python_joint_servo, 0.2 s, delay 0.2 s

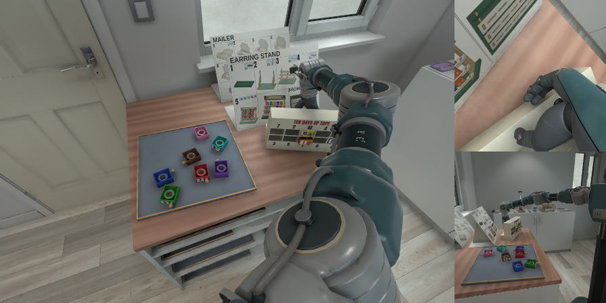R joints 51 85 -68 40 -89 78 -105, 304 -747 877, 18 45 -88, -46 -75 -48, 41, tips 15 19 124, 24 74 125, 8 77 125, -10 41 66, -21 39 59. Torso joints 701. Base. Head -50 48. Camera 104 -70 1420, 43 -51 -74, -77 -64 0
arm.servo_j([0.884, 1.480, -1.186, 0.701, -1.546, 1.360, -1.837])
arm.gripper.move(0.041)
arm.move_thumb(0.015, 0.019, 0.124)
arm.move_index(0.024, 0.074, 0.125)
arm.move_middle(0.008, 0.077, 0.125)
arm.move_ring(-0.010, 0.041, 0.066)
arm.move_little(-0.021, 0.039, 0.059)
torso.move(0.701)
base.move(0.000, 0.000, 0.000)
head.move(-0.872, 0.833)

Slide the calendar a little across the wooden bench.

arm.servo_j([0.827, 1.553, -1.211, 0.838, -1.485, 1.328, -1.771])
arm.gripper.move(0.039)
arm.move_middle(0.005, 0.072, 0.125)
base.move(0.000, 0.000, -0.001)
